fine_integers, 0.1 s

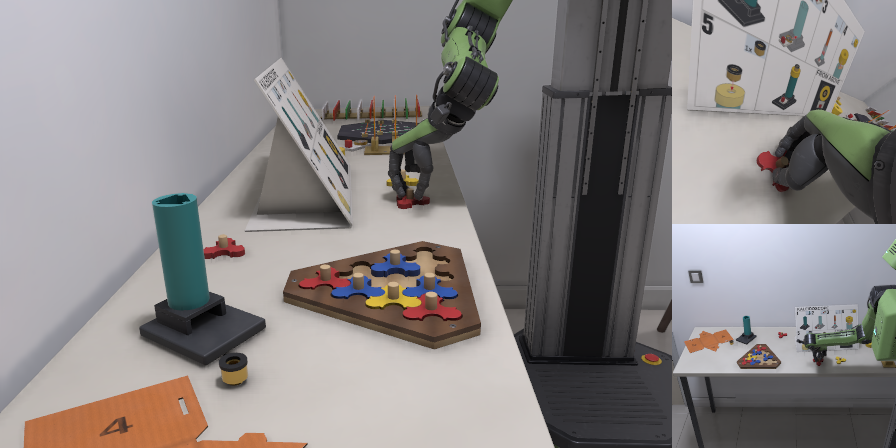R 302 -460 25, -1 -1 -100, -62 -79 1, 16, tips 15 31 124, 24 62 126, 6 62 125, -10 40 66. Base. Camera 1328 -486 344, -93 -10 -35, -9 99 -4
30231,-45981,2493,29619,-10247,-52,1630,1518,3094,12416,2386,6204,12572,603,6244,12509,-983,4035,6618,0,0,0

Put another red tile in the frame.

30213,-45991,2499,29599,-10231,-59,669,1518,3491,12415,2389,5518,12527,603,5754,12507,-985,4043,6561,2,0,3
